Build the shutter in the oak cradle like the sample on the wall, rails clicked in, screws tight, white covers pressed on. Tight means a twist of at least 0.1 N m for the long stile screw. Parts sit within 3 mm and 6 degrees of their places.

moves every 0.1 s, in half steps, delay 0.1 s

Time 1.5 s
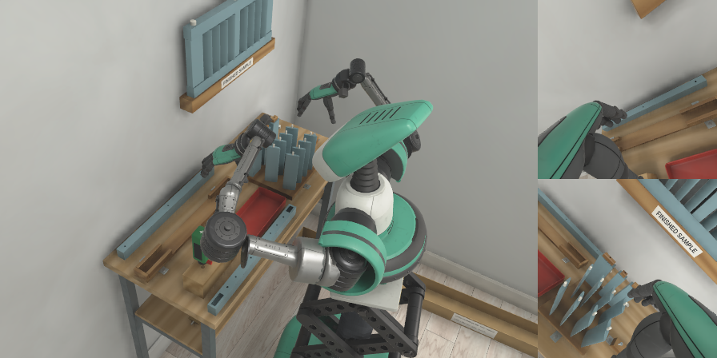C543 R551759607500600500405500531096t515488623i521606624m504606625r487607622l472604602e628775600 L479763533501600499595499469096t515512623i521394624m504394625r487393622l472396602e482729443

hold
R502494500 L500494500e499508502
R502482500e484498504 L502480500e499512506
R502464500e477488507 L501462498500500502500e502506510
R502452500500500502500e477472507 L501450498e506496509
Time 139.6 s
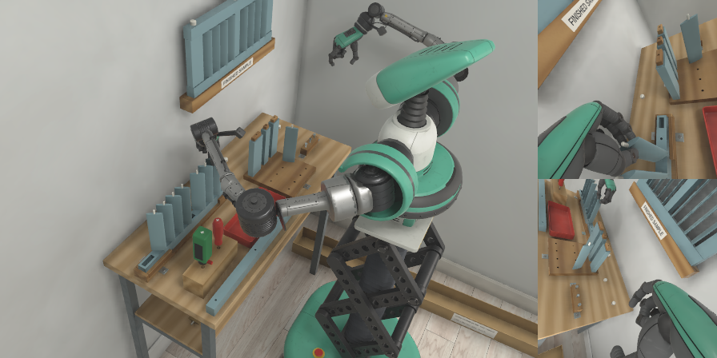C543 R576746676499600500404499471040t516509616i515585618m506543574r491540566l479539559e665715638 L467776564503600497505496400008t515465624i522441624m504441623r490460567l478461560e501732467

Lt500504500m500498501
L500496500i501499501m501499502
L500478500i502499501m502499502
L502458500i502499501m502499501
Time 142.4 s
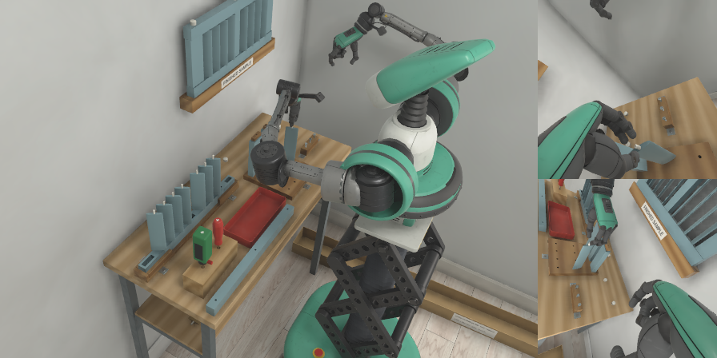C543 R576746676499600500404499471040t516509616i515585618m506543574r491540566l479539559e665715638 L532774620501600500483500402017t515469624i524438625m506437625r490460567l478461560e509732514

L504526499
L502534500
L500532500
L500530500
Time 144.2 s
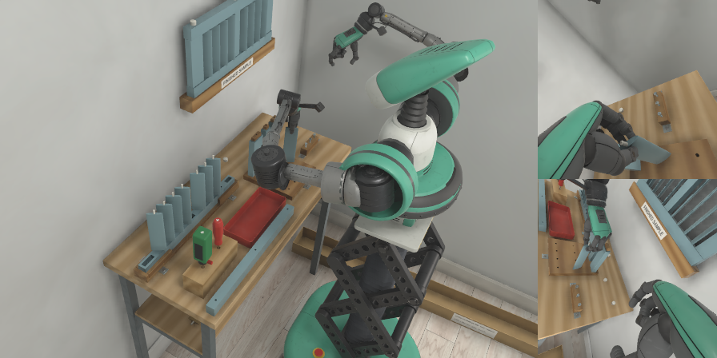C543 R576746676499600500404499471040t516509616i515585618m506543574r491540566l479539559e665715638 L533784620500600500483500401005t515462624i522442624m504443624r490460567l478461560e510735514

hold
L500478498
L497458497
L489454486500498500500
L476468469498496500500
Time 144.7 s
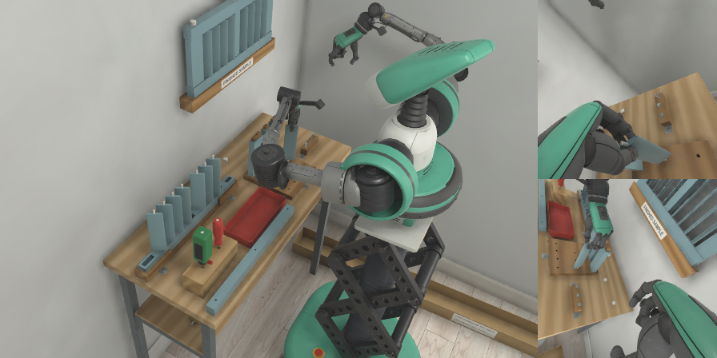C543 R576746676499600500404499471040t516509616i515585618m506543574r491540566l479539559e665715638 L532779620500600500483500401005t515462624i522442624m504443623r490460567l478461560e509734514

L454472445
L438474426500496498500
L429478416500494498500e469490413
L426482413498494499500
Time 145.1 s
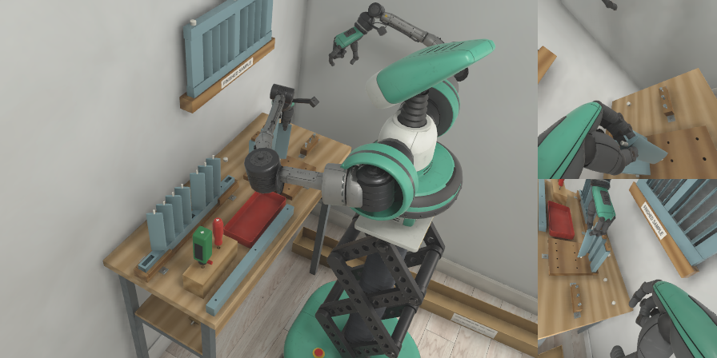C543 R576746677499600500404499471040t516509616i515585618m506543574r491540566l479539559e665715638 L524773610500600499486499401005t515462624i522442624m504443623r490460567l478461560e504732504

L423484415498492499500
L418488421497490497500
L410492431497492497500
L403492438497494497500
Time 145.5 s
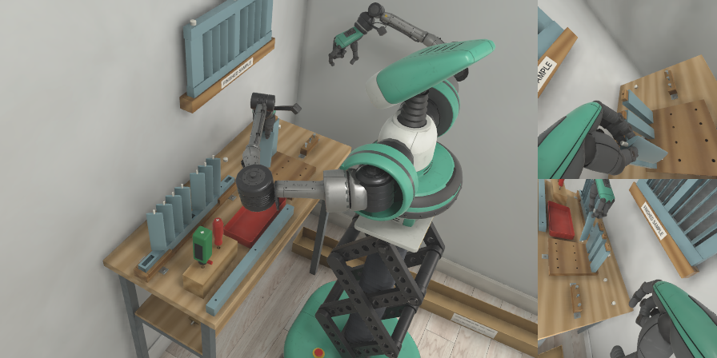C543 R576746676499600500404499471040t516509616i515585618m506543574r491540566l479539559e665715638 L508770592501600499492499400005t515462624i522442624m504443623r490460567l478461560e500731486

L400494443498494499500e499492459
L399496448498494499500e499490467
L400498451e499492480
L407500456500496500500
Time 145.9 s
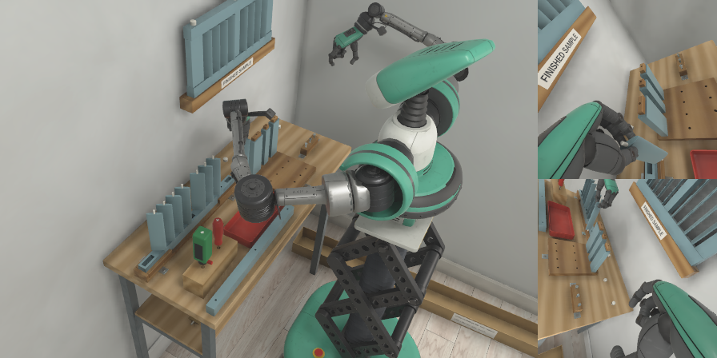C543 R576746676499600500404499471040t516509616i515585618m506543574r491540566l479539559e665715638 L487769581503600498497498400005t515462624i522442624m504443623r490460567l478461560e500730476

L433502468500496500500
L461508481
L484508493
L496508499
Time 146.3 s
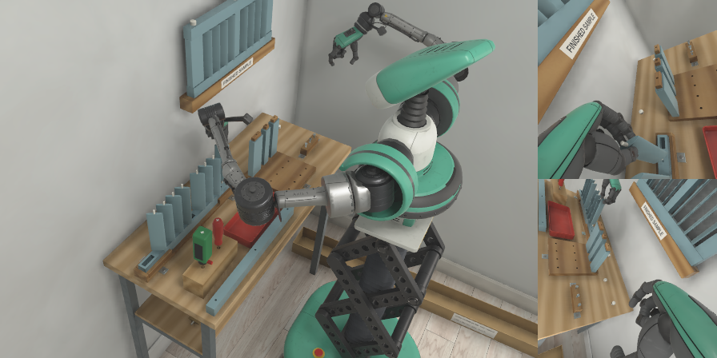C543 R576746676499600500404499471040t516509616i515585618m506543574r491540566l479539559e665715638 L473770574504600497499497400005t515462624i522442624m504443623r490460567l478461560e500730474

L500506500
hold
L500500500
hold
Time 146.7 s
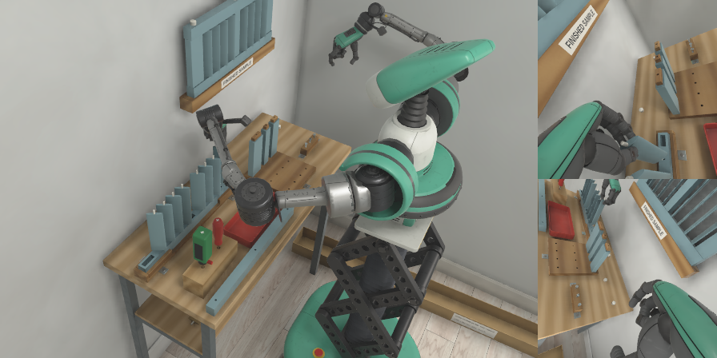C543 R576746676499600500404499471040t516509616i515585618m506543574r491540566l479539559e665715638 L472771573504600497499497400005t515462624i522442624m504443623r490460567l478461560e500730474

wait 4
L502500500
hold
hold
L500498500
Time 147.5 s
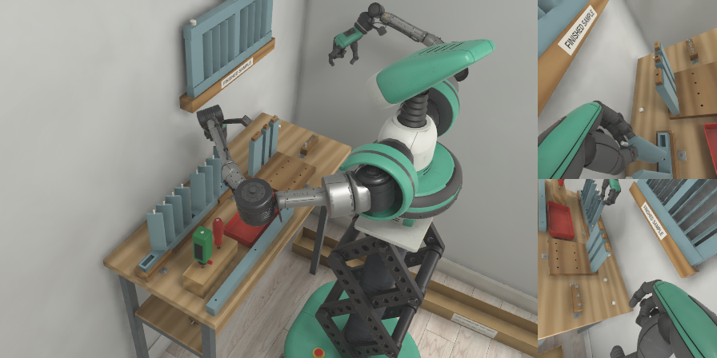C543 R576746676499600500404499471040t516509616i515585618m506543574r491540566l479539559e665715638 L472771574504600497499497400005t515462624i522442624m504443623r490460567l478461560e500730474

hold
L504502499
L506506499
L504508499
L500508500
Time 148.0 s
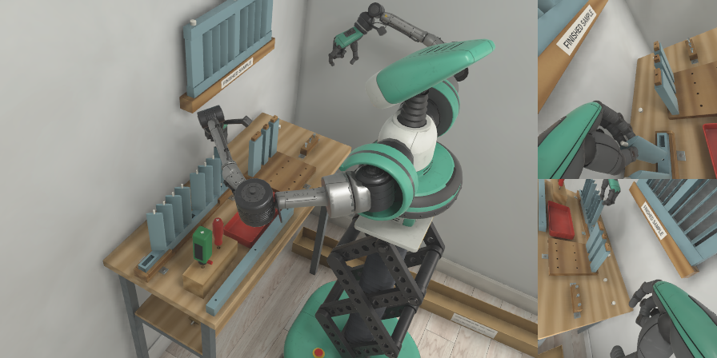C543 R576746676499600500404499471040t516509616i515585618m506543574r491540566l479539559e665715638 L473772574504600497499497400005t515462624i522442624m504443623r490460567l478461560e500731474

L500506500
L500508500
L498512500
L498518500500498498500
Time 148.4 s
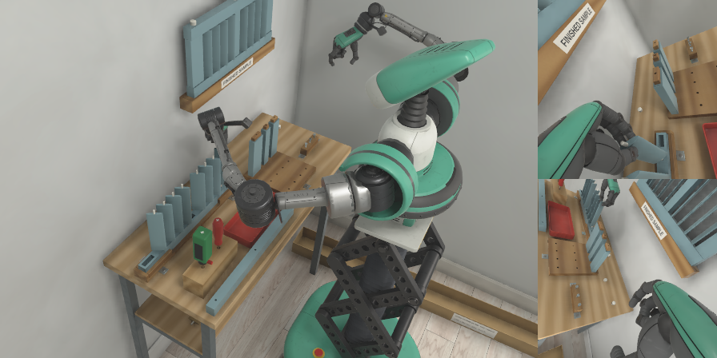C543 R576746676499600500404499471040t516509616i515585618m506543574r491540566l479539559e665715638 L473773574504600497499497400005t515462624i522442624m504443623r490460567l478461560e500731474

L498518500
L498514500500498498500
L499506502
hold
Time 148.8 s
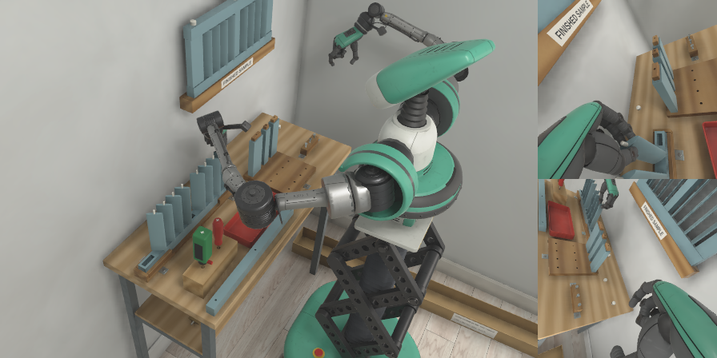C543 R576746676499600500404499471040t516509616i515585618m506543574r491540566l479539559e665715638 L472777574505600497500497400005t515462624i522442624m504443623r490460567l478461560e500733475

L500502500
hold
Lt500495498i500503499m500502499
Lt500498500i500501500m500501500
L500500500t500501500i500499500m500499500
Lt500501500i500498500
Lt500502500i500498500m500498500
Lt500502500i500497500m500497500
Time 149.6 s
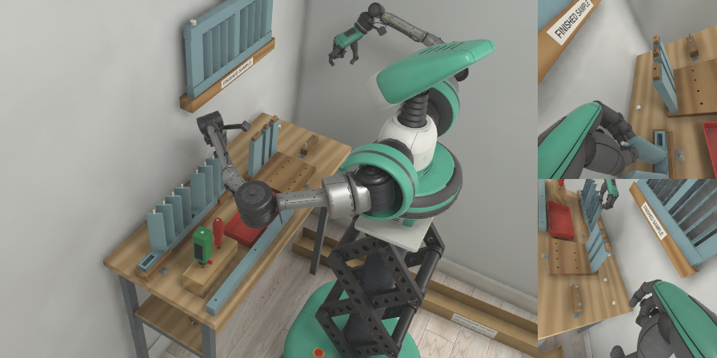C543 R576746676499600500404499471040t516509616i515585618m506543574r491540566l479539559e665715638 L472777574505600497500497400007t515464624i522441625m504443623r490460567l478461560e500733475

L500498500t500507500i500494500m500493501
Lt500511500i501490501m501489502
L500494500i501493501m502491502
L500478500
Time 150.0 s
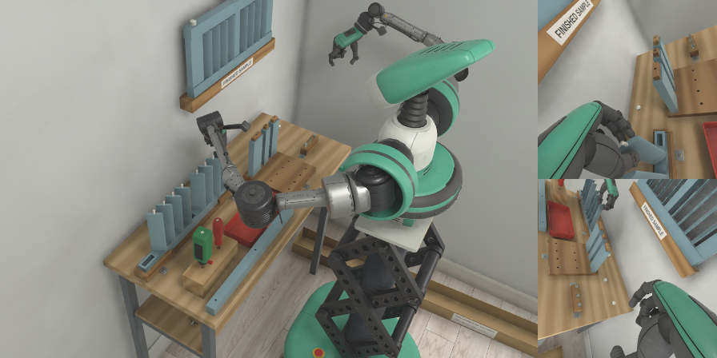C543 R576746676499600500404499471040t516509616i515585618m506543574r491540566l479539559e665715638 L472777574505600497500497400021t515471624i522434625m504435624r490460567l478461560e500733475

L500460500i501499500
L502452500500496500500t500501500
L507452503500488500500
L513454513500478500500i500499500e497474497
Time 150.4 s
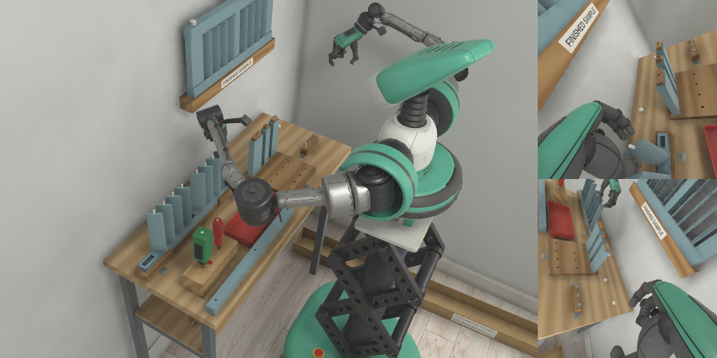C543 R576746676499600500404499471040t516509616i515585618m506543574r491540566l479539559e665715638 L472770574505600497501497400031t515476624i524430625m506430625r490460567l478461560e500731475

L522456522500470502500e496472501
L532458532500466502500e496472509
L540462538500464502500
L543468543500464502500
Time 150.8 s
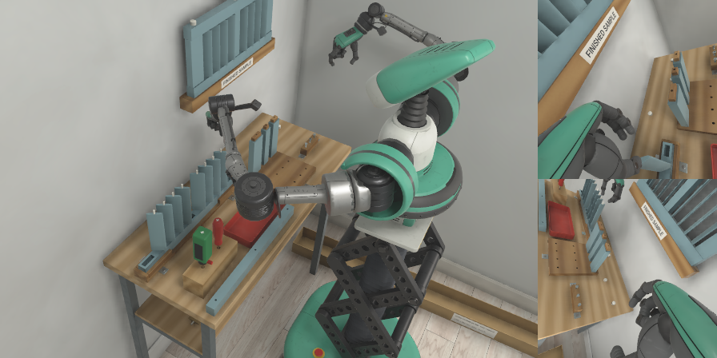C543 R576746676499600500404499471040t516509616i515585618m506543574r491540566l479539559e665715638 L476761578505600498521497402032t515476624i524430625m506430625r490460567l478461560e499725475

L545480545500464502500
L545492545500462502500
L546502547500462502500
L544510547500462502500
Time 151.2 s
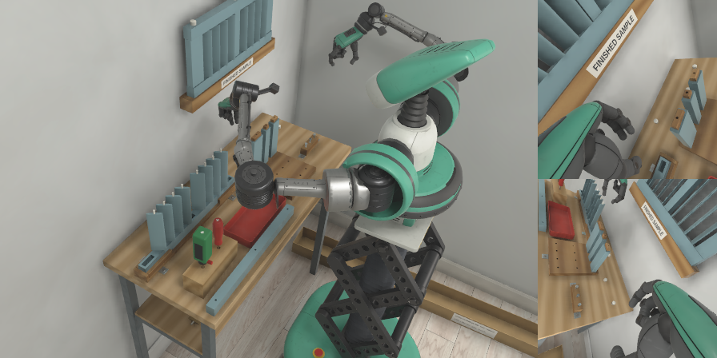C543 R576746676499600500404499471040t516509616i515585618m506543574r491540566l479539559e665715638 L485757587503600499545498411032t515476624i524429625m506430625r490460567l478461560e499722482

L543520543500464502500
L540532540500464502500
L538542538500464502500e511504557
L533546533500462502500
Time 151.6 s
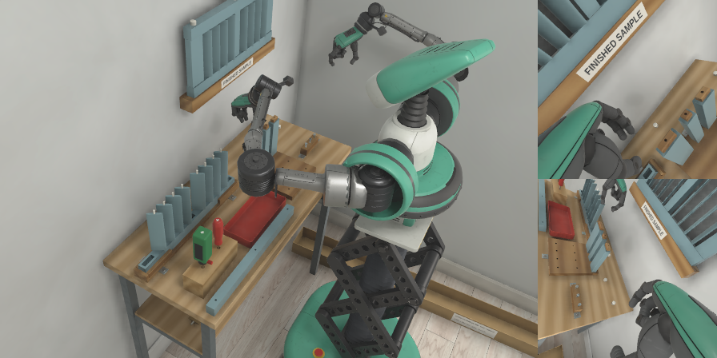C543 R576746676499600500404499471040t516509616i515585618m506543574r491540566l479539559e665715638 L494761596502600500567499426032t515476624i524429625m506430625r490460567l478461560e500722493

L525546527500464500500
L517540519500470500500
L511530510499478502500
L505518503500486502500
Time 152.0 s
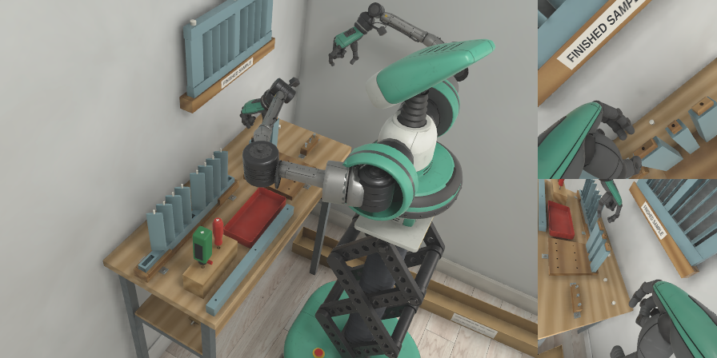C543 R576746676499600500404499471040t516509616i515585618m506543574r491540566l479539559e665715638 L500770602501600500583499445032t515476624i524429625m506430625r490460567l478461560e503724504

L502512500
hold
hold
hold
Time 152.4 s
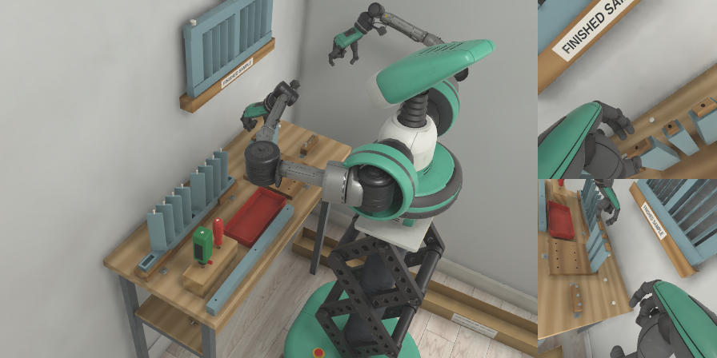C543 R576746676499600500404499471040t516509616i515585618m506543574r491540566l479539559e665715638 L500773603500600500587500450032t515476624i524429625m506430625r490460567l478461560e504726506

L500516502498500499500
L499534502
L498542500498500499500
L500538500
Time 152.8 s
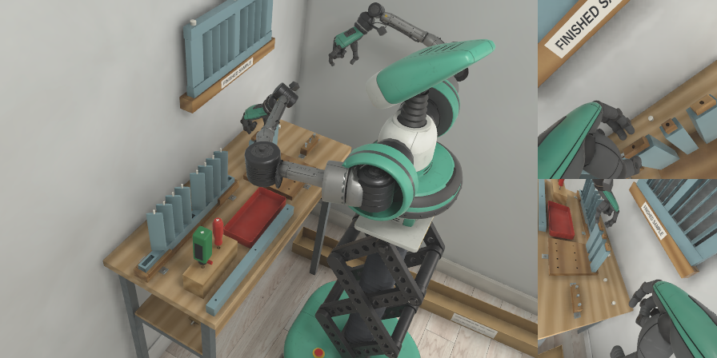C543 R576746676499600500404499471040t516509616i515585618m506543574r491540566l479539559e665715638 L500777603501600499587499450032t515476624i524429625m506430625r490460567l478461560e505727506

L500534500
L500528500e502508501
L500518500
hold
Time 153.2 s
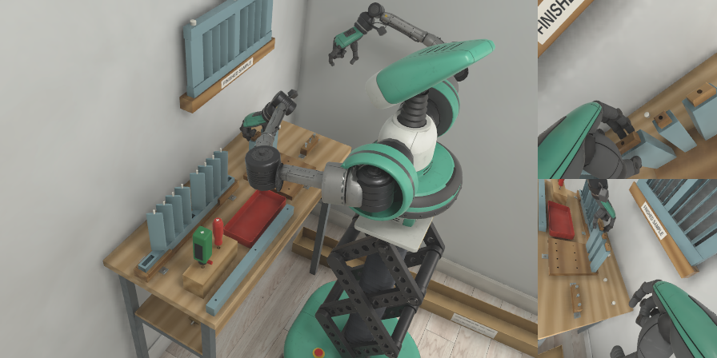C543 R576746676499600500404499471040t516509616i515585618m506543574r491540566l479539559e665715638 L500784603501600498587498450032t515476624i524429625m506430625r490460567l478461560e505730507

hold
hold
Lt501492500i497507500m498508500
Lt503475497i498514498m499516495
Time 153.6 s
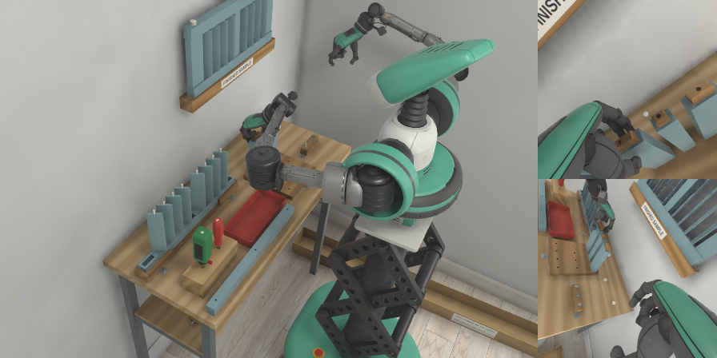C543 R576746676499600500404499471040t516509616i515585618m506543574r491540566l479539559e665715638 L500785603501600499587498450032t515476624i524429625m506430625r490460567l478461560e505730507

Li498517496m499517494
Lt504472493i499518493m500517491
L500500498500498500500t504463487i499518493m501517491
Lt504460483i499518492m501517490
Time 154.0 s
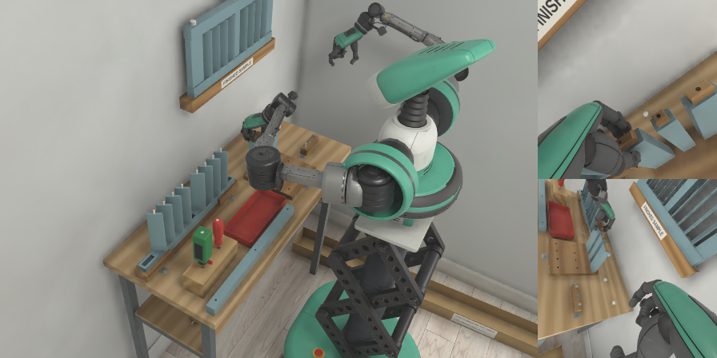C543 R576746676499600500404499471040t516509616i515585618m506543574r491540566l479539559e665715638 L500785603501600499587498450016t516469626i522438625m503438624r490460567l478461560e505730507

Lt504460482
Lm501518490
Lt505461483
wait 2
L500478500
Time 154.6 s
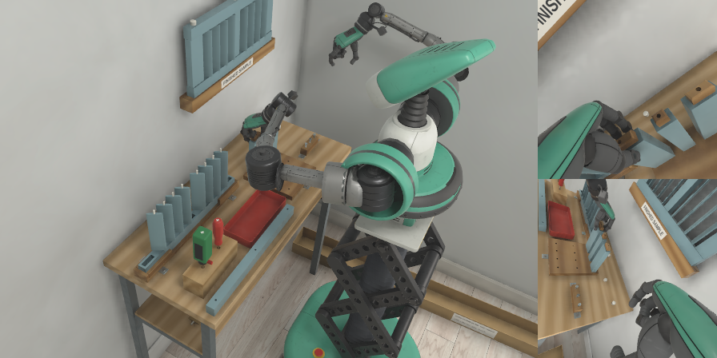C543 R576746676499600500404499471040t516509616i515585618m506543574r491540566l479539559e665715638 L500785603502600498587498451015t516468626i523437625m501438624r490460567l478461560e505730507

L499458496
L492452485
L484460467500502500500
L474468440e478480440
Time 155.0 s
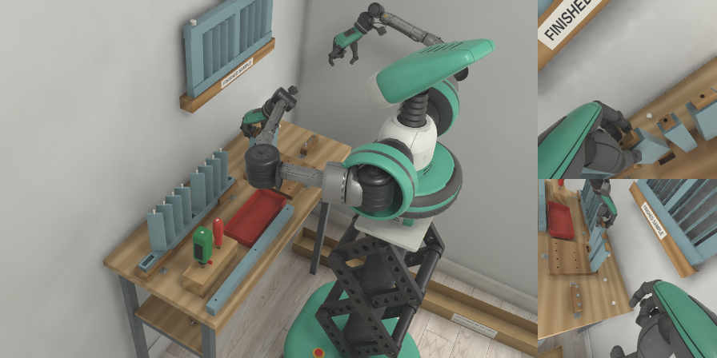C543 R576746677499600500404499471040t516509616i515585618m506543574r491540566l479539559e665715638 L500779602501600498587498451015t518468627i522437625m501440623r490460567l478461560e504728505

L461472415
L454474402500502498500
L452474398
L452476398500502498500e496488394
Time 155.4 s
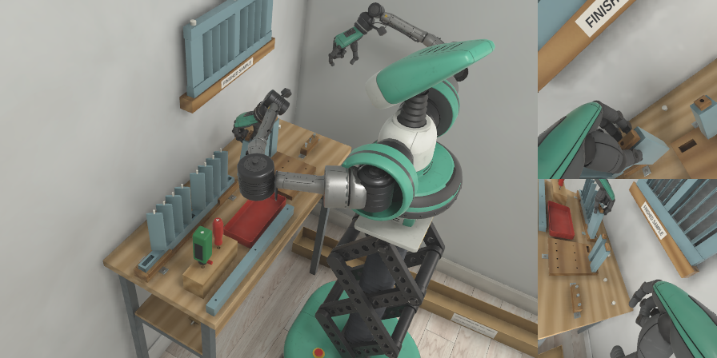C543 R576746676499600500404499471040t516509616i515585618m506543574r491540566l479539559e665715638 L492773586502600499586498449015t519469627i522437624m501440622r490460567l478461560e500725489

L452478398e504488392
L452478400500502498500e511486397
L450482401500502498500e518490401
L448482401e525490404
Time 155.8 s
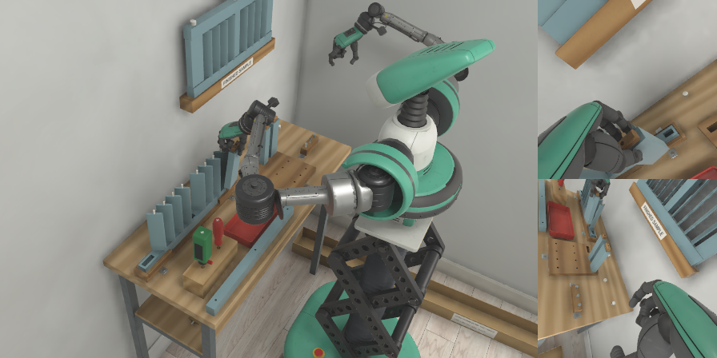C543 R576746676499600500404499471040t516509616i515585618m506543574r491540566l479539559e665715638 L482768565503600499586497448015t519469627i522437624m501441622r490460567l478461560e500723467

L446484402500502498500e530490409
L446486402
L446484402500502498500
L446486402
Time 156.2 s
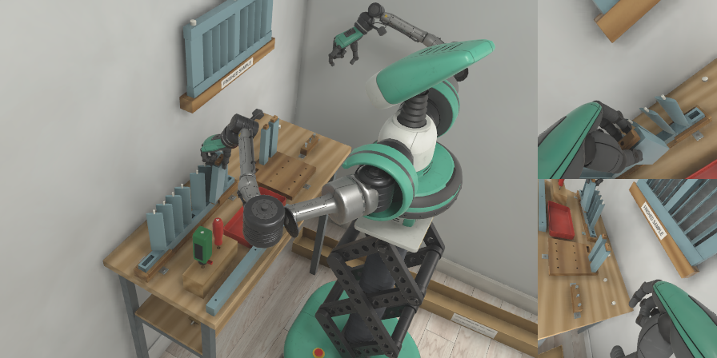C543 R576746676499600500404499471040t516509616i515585618m506543574r491540566l479539559e665715638 L471765545504600499585496447015t519469627i522437624m501441622r490460567l478461560e506721448

L444488402500502498500
L444490402
L444488400498502499500
L446490400
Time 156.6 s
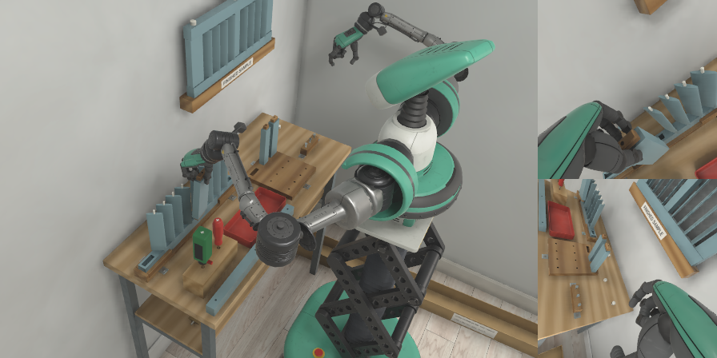C543 R576746676499600500404499471040t516509616i515585618m506543574r491540566l479539559e665715638 L459763524506600499584495446015t519469627i522437624m501441622r490460567l478461560e514720435

L444492402500502500500
L441494405500504498500
L435498408
L430506420500504498500
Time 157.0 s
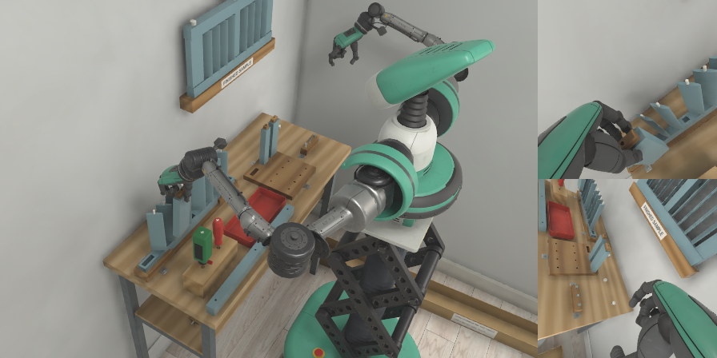C543 R576746676499600500404499471040t516509616i515585618m506543574r491540566l479539559e665715638 L447761504507600498583494444015t519469627i522437624m501441622r490460567l478461560e520719428

L425516435500504498500e483500516
L419530461500504498500e469500534
L420536484500502498500e458504549
L442536499e467514543
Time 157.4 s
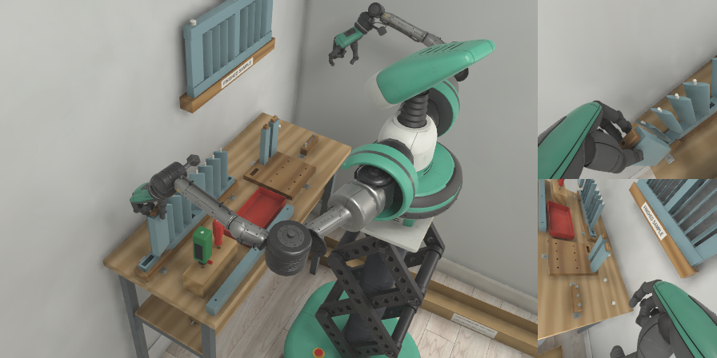C543 R576746676499600500404499471040t516509616i515585618m506543574r491540566l479539559e665715638 L432764490509600498581492442014t521469627i523437624m501442621r490460567l478461560e517719431

L468528505e480514527
L487518505e491504512
L497510503
hold
